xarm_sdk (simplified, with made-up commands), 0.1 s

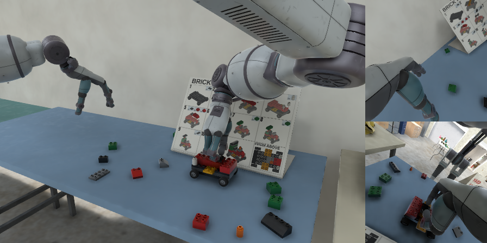R 588 -118 68, 0 0 -100, -100 -6 0, 7, tips 24 38 133, 26 78 136, 8 54 92. L 558 403 164, -1 1 -100, -99 10 1, 119, tips 21 14 152, 30 -130 154, 6 -130 154. Base. Camera -119 -468 447, 79 53 -31, 56 -83 -1
right.set_servo_cartesian([587.8, -117.6, 68.3, -179.8, -0.2, -86.6])
right.set_gripper_position(52)
right.move_thumb(24.2, 38.3, 132.6)
right.move_index(26.5, 77.5, 135.5)
right.move_middle(8.5, 54.4, 92.5)
left.set_servo_cartesian([558.4, 403.1, 163.7, 179.6, 0.5, -95.9])
left.set_gripper_position(850)
left.move_thumb(21.4, 13.5, 151.9)
left.move_index(29.9, -129.6, 153.6)
left.move_middle(5.8, -130.1, 154.5)
base.move(0.0, 0.0, 0.0)

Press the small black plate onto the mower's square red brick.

right.set_servo_cartesian([588.5, -116.9, 60.3, -179.8, -0.2, -86.6])
right.set_gripper_position(53)
right.move_thumb(24.3, 38.0, 132.3)
right.move_index(26.4, 77.7, 135.6)
right.move_middle(8.4, 54.9, 92.1)
left.set_servo_cartesian([558.4, 403.1, 163.6, 179.6, 0.5, -95.9])
left.move_thumb(21.3, 13.5, 151.9)
base.move(0.2, 0.0, 0.0)
